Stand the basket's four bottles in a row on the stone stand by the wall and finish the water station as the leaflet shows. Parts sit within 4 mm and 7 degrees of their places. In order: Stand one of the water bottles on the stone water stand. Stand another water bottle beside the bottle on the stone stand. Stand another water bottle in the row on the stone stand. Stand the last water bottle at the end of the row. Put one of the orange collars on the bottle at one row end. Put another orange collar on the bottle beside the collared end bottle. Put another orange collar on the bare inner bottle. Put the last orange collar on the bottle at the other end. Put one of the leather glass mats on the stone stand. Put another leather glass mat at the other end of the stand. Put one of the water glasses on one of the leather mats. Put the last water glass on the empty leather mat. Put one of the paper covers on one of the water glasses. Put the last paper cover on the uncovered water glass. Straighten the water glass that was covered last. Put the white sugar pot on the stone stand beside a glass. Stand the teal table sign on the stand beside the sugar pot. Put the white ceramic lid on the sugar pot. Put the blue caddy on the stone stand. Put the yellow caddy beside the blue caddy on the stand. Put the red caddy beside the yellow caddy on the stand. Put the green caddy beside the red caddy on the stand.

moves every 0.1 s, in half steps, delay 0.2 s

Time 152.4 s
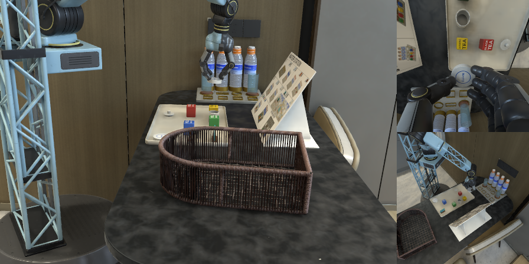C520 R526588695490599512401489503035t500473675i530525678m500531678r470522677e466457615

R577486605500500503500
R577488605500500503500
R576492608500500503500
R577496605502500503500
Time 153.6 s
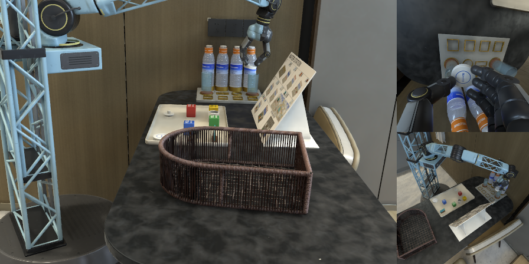C520 R567587752480597513402479502035t500473675i530525678m500531678r470521677e492502674

R509510508t500507498m500493498r500501500
R504502502t500505498i500497499m500494498r500502500
hold
hold
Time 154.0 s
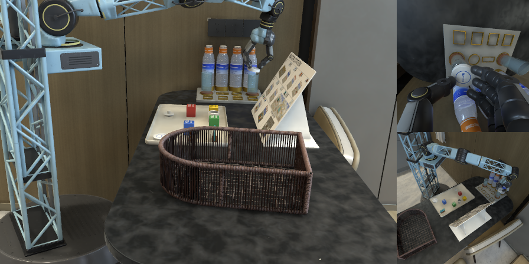C520 R570591756480597513402480502035t500473675i530525678m500531678r470521677e492506679

Rm500494499
hold
R501508502503502500500
R501516502
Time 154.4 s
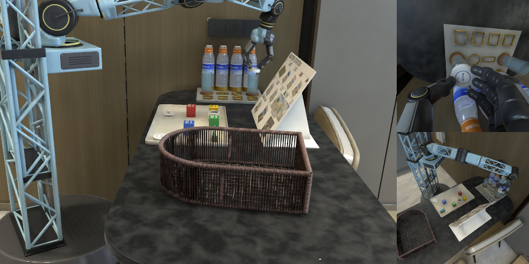C520 R570591756481597513402480502035t500473675i530525678m500531678r470523677e492506678

R500520503
R497516502502500499500
R496512501
R497508500
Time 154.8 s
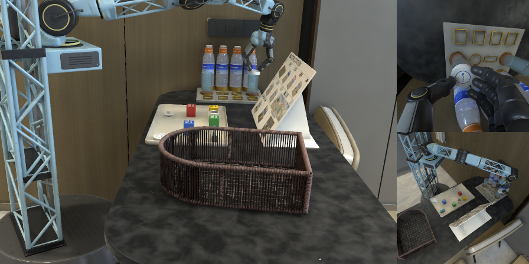C520 R570595757481597514402480502035t500473675i530525677m500531678r470523677e492508678

R497508500501500494500
R497506500501500492500
R496500498500500490500
R497500500500500490500i500498500
